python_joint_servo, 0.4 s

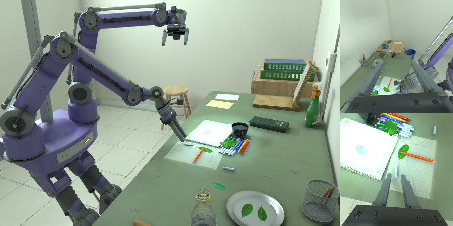R joints -39 36 128 -24 58 -142, 492 187 44, 50 7 -86, 14 -99 0, 28. L joints 37 12 83 71 107 76, 443 253 457, 27 -90 -36, -96 -28 0, 80. Torso joints 270. Camera 896 -767 617, -40 83 -40, 91 41 -6
right.servo_j([-0.687, 0.621, 2.241, -0.413, 1.017, -2.483])
right.gripper.move(0.028)
left.servo_j([0.643, 0.201, 1.457, 1.240, 1.860, 1.323])
left.gripper.move(0.080)
torso.move(0.270)

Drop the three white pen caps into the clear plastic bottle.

right.servo_j([-0.671, 0.695, 2.275, -0.403, 1.010, -2.500])
